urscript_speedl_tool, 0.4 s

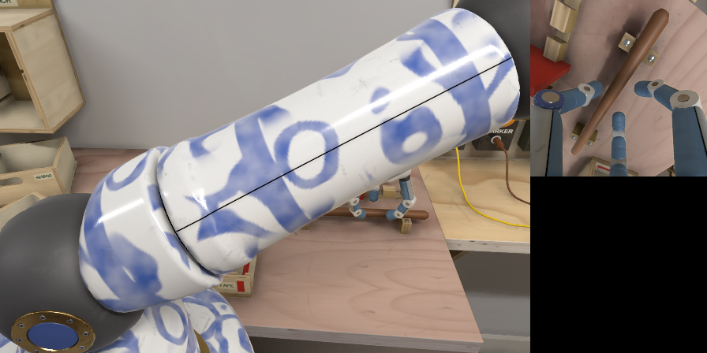R 189 475 563, 1 100 6, -11 6 -99, 44, tips 0 -30 147, 26 15 146, -26 15 147. Base. Camera 527, -2 58 82, 100 4 0

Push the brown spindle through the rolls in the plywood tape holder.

speedl(in_tool([-0.001, 0.000, 0.040, 0.00, 0.00, 0.00]), a=5)
rq_move(176)
set_thumb([0.000, 0.000, 0.000])
set_index([0.000, 0.000, 0.000])
set_middle([0.000, 0.000, 0.000])
set_base([0.000, 0.000, 0.000])
